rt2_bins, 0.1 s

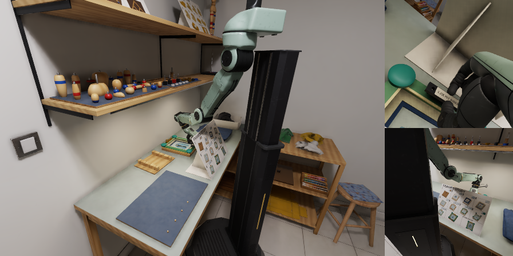R 138 -473 61, 0 0 -100, -79 61 0, 5, tips 23 38 129, 24 70 131, 8 54 76, -13 52 67. Base. Camera 481 787 741, -23 -90 -38, -97 24 3

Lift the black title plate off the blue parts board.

0 128 128 128 128 128 128 255 128 128 128 128 128 128 128 128 128 128 128 128 128 128 128
